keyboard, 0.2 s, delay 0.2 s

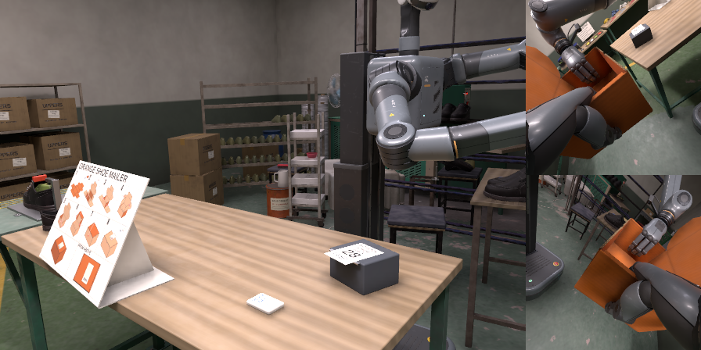R 669 309 890, 0 100 1, 62 -1 78, 4, tips 17 37 123, 24 57 124, 6 58 124, -14 58 121. L 824 303 1081, 0 100 1, 65 -1 76, 4, tips 17 -37 123, 24 -58 124, 6 -58 124, -14 -58 120. Base. Camera 1239, -1 21 98, 100 4 0

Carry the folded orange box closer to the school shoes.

R> x4 L> x4 B -46 0 0.1
